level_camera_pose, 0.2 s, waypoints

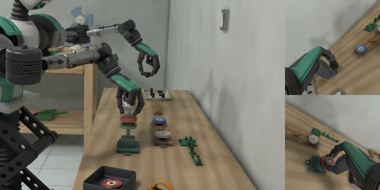R -31 353 1334, 1 100 -1, 97 -1 -24, 32, tips 15 21 125, 24 68 126, 6 68 126, -10 43 56, -22 41 52. L 35 286 1753, 0 100 0, -99 0 14, 26, tips 15 -24 124, 24 -65 126, 6 -66 126, -10 -43 56, -22 -42 51. Base. Camera 1282, 1 22 98, 100 -4 0
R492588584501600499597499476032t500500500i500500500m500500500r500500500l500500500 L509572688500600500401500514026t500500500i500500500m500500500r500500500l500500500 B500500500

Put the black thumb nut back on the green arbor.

R492581581501600499597499475052t500491500i500513500m500513500r500499504l500499504 L507572677500600500401500510011t501482495i499509497m500510496r500501500
